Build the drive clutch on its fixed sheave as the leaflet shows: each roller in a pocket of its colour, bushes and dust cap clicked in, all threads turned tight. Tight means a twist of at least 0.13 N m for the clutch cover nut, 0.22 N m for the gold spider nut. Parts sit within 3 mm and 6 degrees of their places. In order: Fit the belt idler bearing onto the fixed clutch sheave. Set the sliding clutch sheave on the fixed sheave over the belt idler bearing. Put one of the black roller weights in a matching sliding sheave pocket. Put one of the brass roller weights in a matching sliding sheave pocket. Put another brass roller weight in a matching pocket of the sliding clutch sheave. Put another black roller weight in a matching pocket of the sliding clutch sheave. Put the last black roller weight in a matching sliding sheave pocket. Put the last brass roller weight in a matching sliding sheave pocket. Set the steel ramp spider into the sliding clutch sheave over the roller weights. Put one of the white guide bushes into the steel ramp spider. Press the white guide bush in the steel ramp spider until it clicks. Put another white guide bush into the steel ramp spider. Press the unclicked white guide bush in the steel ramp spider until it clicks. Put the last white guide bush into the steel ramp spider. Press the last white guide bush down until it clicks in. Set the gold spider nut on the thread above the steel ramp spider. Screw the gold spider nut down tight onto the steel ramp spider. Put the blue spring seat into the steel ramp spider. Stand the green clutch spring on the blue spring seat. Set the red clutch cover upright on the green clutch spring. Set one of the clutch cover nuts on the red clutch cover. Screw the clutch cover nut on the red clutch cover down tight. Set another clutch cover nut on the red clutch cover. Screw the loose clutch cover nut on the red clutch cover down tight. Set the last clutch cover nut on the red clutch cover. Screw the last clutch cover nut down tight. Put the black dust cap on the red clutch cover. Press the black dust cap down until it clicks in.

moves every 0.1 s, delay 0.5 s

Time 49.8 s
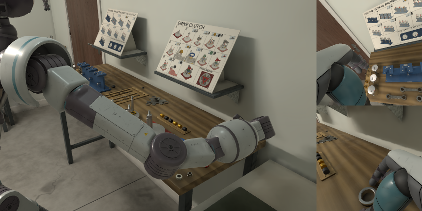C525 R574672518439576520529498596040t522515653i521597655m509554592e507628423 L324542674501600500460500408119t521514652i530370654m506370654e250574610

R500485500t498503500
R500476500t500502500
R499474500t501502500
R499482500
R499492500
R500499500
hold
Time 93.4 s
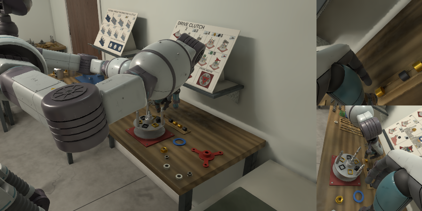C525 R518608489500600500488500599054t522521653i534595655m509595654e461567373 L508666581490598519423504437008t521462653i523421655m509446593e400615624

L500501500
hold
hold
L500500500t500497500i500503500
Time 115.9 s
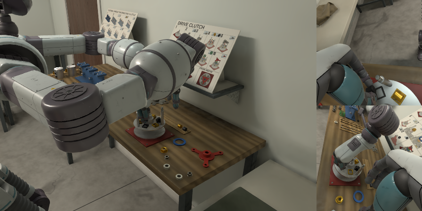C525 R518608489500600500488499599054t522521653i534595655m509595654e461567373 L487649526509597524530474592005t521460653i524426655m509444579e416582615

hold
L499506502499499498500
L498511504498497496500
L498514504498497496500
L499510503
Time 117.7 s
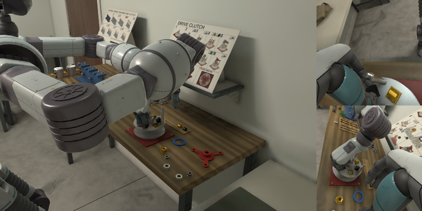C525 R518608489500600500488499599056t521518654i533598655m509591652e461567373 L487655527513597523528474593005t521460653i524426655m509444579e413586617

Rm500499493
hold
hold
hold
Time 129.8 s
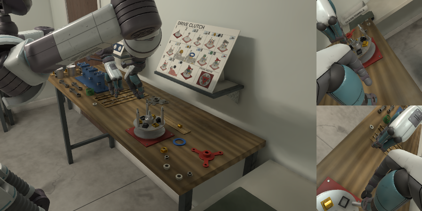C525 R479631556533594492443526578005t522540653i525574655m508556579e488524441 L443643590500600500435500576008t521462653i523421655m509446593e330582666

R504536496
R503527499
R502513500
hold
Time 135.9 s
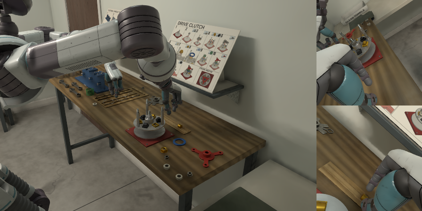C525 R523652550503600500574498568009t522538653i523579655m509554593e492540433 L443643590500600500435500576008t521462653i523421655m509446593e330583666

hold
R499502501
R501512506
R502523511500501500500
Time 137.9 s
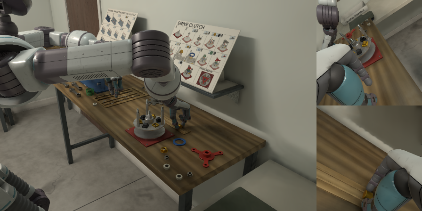C525 R531671553504600502583495555006t521539653i523577655m509554593e497553441 L443643590500600500435500576008t521462653i523421655m509446593e330583666

Rm500500496
R500498500m500500496
R499489500m500500496
R497477499500502500500m500500496
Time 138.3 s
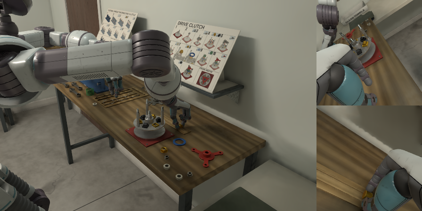C525 R531671553504600502583495555005t521540653i524576655m509554591e497552441 L443643590500600500435500576008t521462653i523421655m509446593e330583666

R489465497500507501500
R481458494499512503500m500500496
R476456491498516504500
R477457490498518504500m500500497
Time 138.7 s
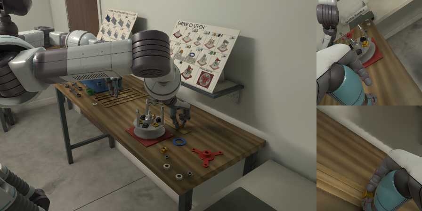C525 R531670553504600502583495555004t521541653i524575654m509554586e496552441 L443643590500600500435500576008t521462653i523421655m509446593e330583666

R479461489498519504500
R482463489498519504500m500501498
R484465489498519504500
R485466489498519504500
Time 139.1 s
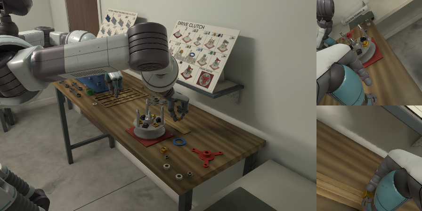C525 R524653550502600501591498542004t521541653i524575654m509554582e494543437 L443643590500600500435500576008t521462653i523421655m509446593e330583666

R484469488498519504500e494484499
R483470486499519505500
R482474484499519505500
R481477482499520504500
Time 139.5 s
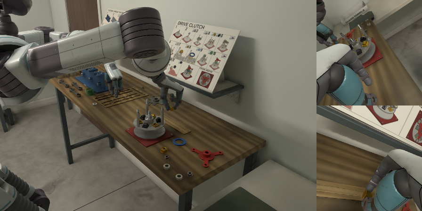C525 R517640546497600500598502520004t521541653i524575654m509555579e490534435 L443643590500600500435500576008t521462653i523421655m509446593e330583666

R481482482499520504500
R481488482500519504500
R484499484501519504500
R488509487501519504500
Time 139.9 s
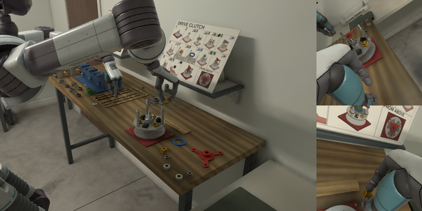C525 R510627541492600501599508494004t521541653i524575654m509555579e488528433 L443643590500600500435500576008t521462653i523421655m509446593e330582666

R493522492501519505500e507511507
R497532496501519504500
R499539498502519504500
R500540499502519504500
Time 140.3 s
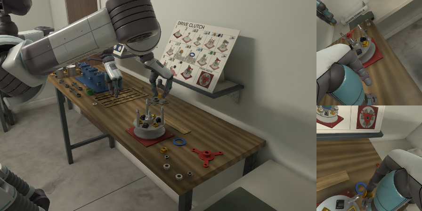C525 R502621534488599505594513468004t521541653i524575654m509555579e486525431 L443643590500600500435500576008t521462653i523421655m509446593e330582666

R499538499502518503500
R499536499502517503500
R500529499502514502500e507515509
R500521499501510502500e506515504
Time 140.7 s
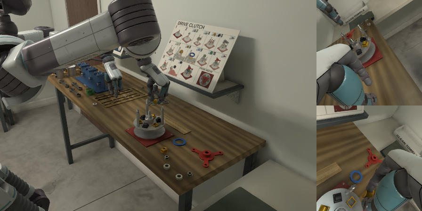C525 R499631531484598511581519444004t521541653i524575654m509555579e489530435 L443643590500600500435500576008t521462653i523421655m509446593e330582666

R500511499500505501500e503507502
hold
hold
hold
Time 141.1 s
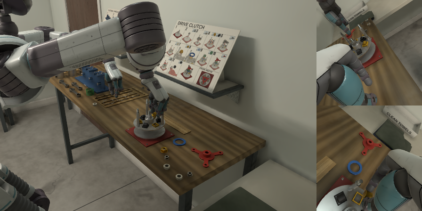C525 R499647531483597519562525425004t521541653i524575654m509555579e492536440 L443643590500600500435500576008t521462653i523421655m509446593e330582666

hold
hold
R501507501500501501500
R501513502499501502500
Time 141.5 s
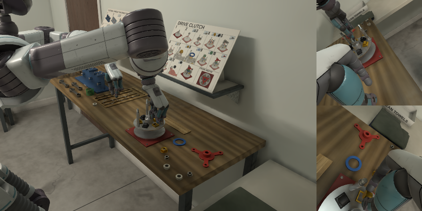C525 R499650531483597520558526423004t521541653i524575654m509555579e493538441 L443643590500600500435500576008t521462653i523421655m509446593e330583666

R501515502
R501510502
R501506500500501500500
hold
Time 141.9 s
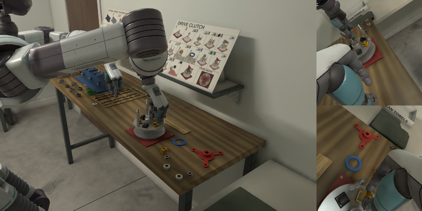C525 R499650531483597520558526423004t521541653i524575654m509555579e493538441 L443643590500600500435500576008t521462653i523421655m509446593e330582666

hold
hold
hold
Li500499500
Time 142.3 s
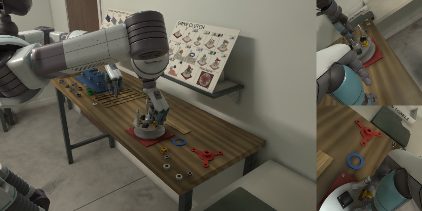C525 R500655531482597519557526422004t521541653i524575654m509555579e494540444 L443643590500600500435500576008t521462653i523421655m509446593e330582666

Lt500508502i500489502m499499507
Lt500525504i501475503m498489533
Lt501538502i504460501m497458556
Lt501540498i507461497m501430551
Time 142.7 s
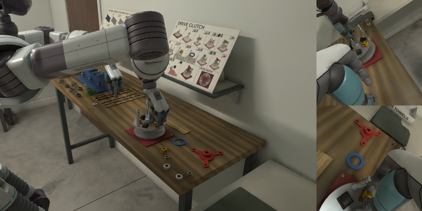C525 R500655531482597519556526422004t521541653i524575654m509555579e494540444 L443643590500600500435500576008t521462653i523421655m509446593e330582666

Lt501529495i507474496m502445528
Lt500516496i507489497m503465504
Lm501484499
hold
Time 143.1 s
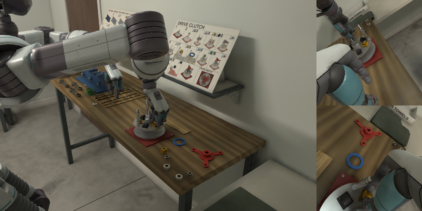C525 R500655531482597519556526422004t521541653i524575654m509555579e494540444 L443643590500600500435500576034t521478656i524404658m508442615e330582666

hold
hold
hold
hold
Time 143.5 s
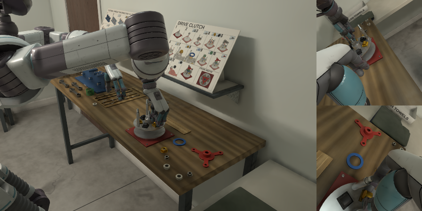C525 R500655531482597519556526422004t521541653i524575654m509555579e494540444 L443643590500600500435500576118t522513652i533374655m509375654e330582666

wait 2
Rt502506499i501494499m500501500 L506502507500495500500t500494501i500499499m500502500
R499499500t500502500i500498500m500501500 L514504515500490500500t500490501i500502499m500506500
Rt500499500i500501500m500499500 L522506522500485500500t500488501i500505499m500509500
R501499500499499500500m500499500 L526507526500482499500t500489500i500507499m500511500e505499499
R503493499 L528508528501481499500t499489500i500508499m500511500e507498499
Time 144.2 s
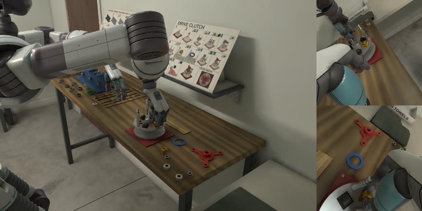C525 R500655531482597519556526422004t521541653i524575654m509555579e494540444 L443643590500600500435500576119t522514652i534375655m509370654e330582666

R504485498t500499500 L529508529501480499500t499489500i500510500m500511500e508499499
R504474496i500501500m500500502 L529507529501480499500t500489500i500510500m500511500e509500499
R505467492t500498500i500502500m500500505 L528507529500480499500t500489500i500511500m500511500e510501498
R507461486500499500500m500500510e490488474 L529507529501480499500t500489500i500511500m500511500e512502498
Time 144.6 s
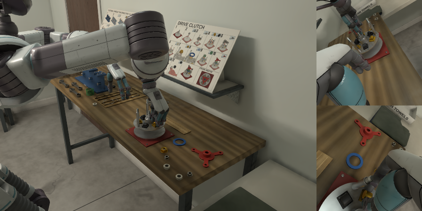C525 R499655531482597519556526422006t521540653i524576655m509555579e494540444 L449645596500600500424500565104t522502653i533380655m509377654e331583666

R510463478499498499500e488491467 L529507529501480499500t500490500i500511500m500511500e514503497
R512478465497497498500e488499461 L529508529501480499500t500492500i500511500m500511500e515504497
R513492454497495496500i499501500m500500503 L530507529501480499500t500501500i500501500m500501500e516504497
R513503448496494496500m500500503 L530508529501480499500t500497500i500502500m500502500e519505496
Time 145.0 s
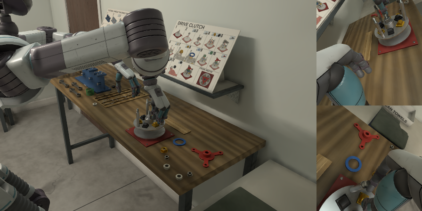C525 R501648530482597518557525422006t521539653i524577654m509555580e492536439 L461648608500600500409500542077t521489653i533392655m509391654e335583665

R513504448496494496500 L529507529501479499500t500501500i500502500m500502500e520505495
R513503449496495495500m500500502 L529506529501479499500t500497500m500505500e521505494
R513503450496495495500 L529508529501480499500t500499500i500501500m500501500e523506493
R513503450496494495500 L528508528501481499500t500494500i500502500m500501500e524506492
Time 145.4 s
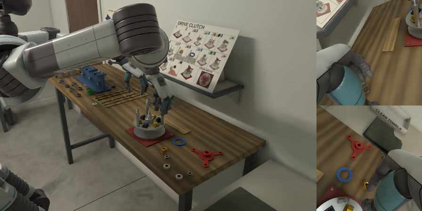C525 R505635519483597515560522423008t521538653i524578654m509554589e487535423 L473651620500600500401500515052t521478653i533406655m509404654e341584664

R513503449496494495500 L527507527501481499500t500501500i501500500e524505492
R513504448496495495500 L522505522501484499500t500497500i500502500m500502500
R513504449496495495500 L516504515502489500500t500501500i501500500
R513503451497495495500 L509501508502494500500i499500500
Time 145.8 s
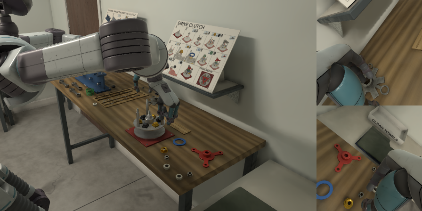C525 R511637497489599510568515428009t521538653i523579655m509554592e480543402 L484654632500600499401500486050t521478653i533407655m509407654e350586662

R511503454497495495500 Li500499500
R508503462497496496500 L500501501
R506501473497497497500
R504501486
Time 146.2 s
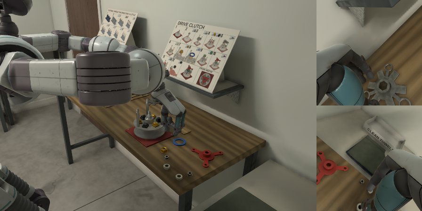C525 R518638473495600503575506434009t521538653i523579655m509554592e468559382 L495657643500600500408500462046t521475653i534408655m509408654e358588659

hold
hold
hold
L504507493
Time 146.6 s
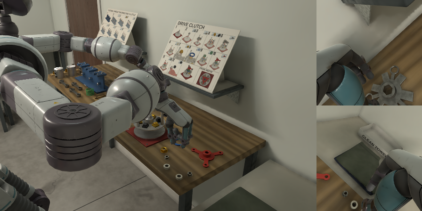C525 R521639459499600501578501438009t521538653i523579655m509554592e455583368 L496657643500600501408501460047t521476653i534408655m509408654e359588658

L508516487499500499500
R501500500 L511525484
L510527487e512512493
L506524493
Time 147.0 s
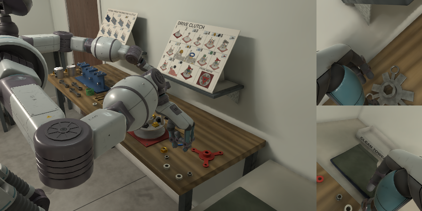C525 R522639456500600499579499439009t521538653i523579655m509554592e454585368 L496657644500600501408501460047t521476653i534408655m509408654e359588658

L502519497
hold
L500503500
hold
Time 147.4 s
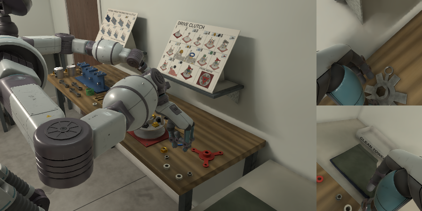C525 R522639456500600499579499439009t521538653i523579655m509554592e454585368 L499664639501600500408501460047t521476653i534408655m509408654e363593656

hold
Lt500498500i500502500m501501500
Lt500495500i500505500m501504500
Li500505500m500504500
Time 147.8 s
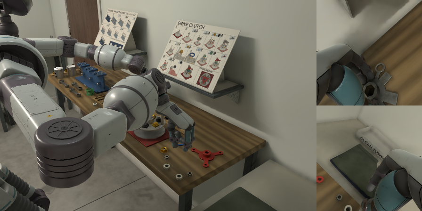C525 R522639456500600499579499439009t521538653i523579655m509554592e454585368 L500671638501600500408501460047t521476653i534408655m509408654e364595655

Lt500495500i500505500m500505500
Lt500501500i500505500m500505500
Li500505500
Li500505500m500505500
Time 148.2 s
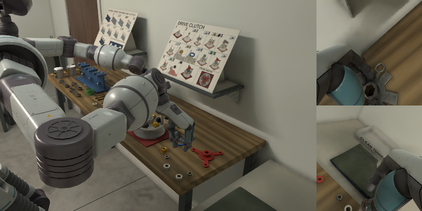C525 R522639456500600499579499439009t521538653i523579655m509554592e454585368 L500671638501600500408501460042t521473653i534411655m509410654e364595655

Li500505500m500505500
Lt500499500i500501500m499500500
Lt501485497i499505498m499504498
Lt502472493i498511496m499510495
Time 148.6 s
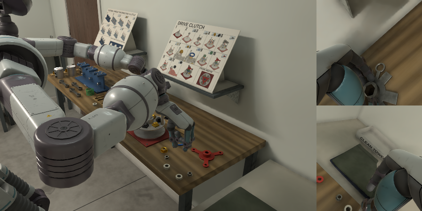C525 R522639456500600499579499439009t521538653i523579655m509554592e454585368 L500671638501600500408501460037t521473653i534417655m509416654e364595655

Lt503469491i498514496m500513495
Lt502477494i499511497m500510496
Lt502477494i499512497m500511497
L500499500
